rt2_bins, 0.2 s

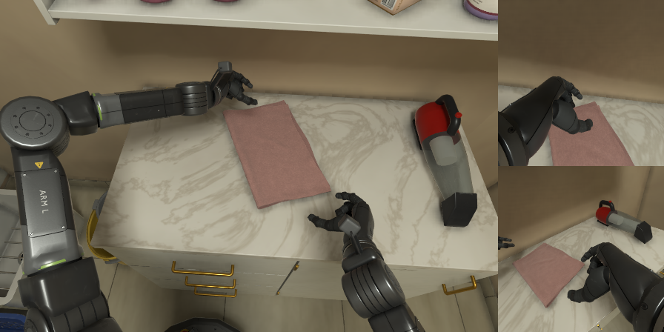R 548 83 1027, 4 74 -67, 100 -6 0, 47, tips 15 4 124, 15 89 125, 6 43 74, -10 40 66, -21 39 60. L 658 459 1016, 67 -40 -63, -51 -86 1, 32, tips 15 -14 125, 15 -78 126, 6 -43 74, -10 -40 66, -21 -39 59. Camera 239 12 1631, 35 37 -86, 75 -66 2

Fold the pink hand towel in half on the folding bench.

0 128 128 128 128 128 128 128 128 128 128 128 128 128 128 128 128 128 128 128 128 128 128 158 125 111 127 130 133 181 128 129 128 128 128 128 128 128 128 128 128 128 128 128 128
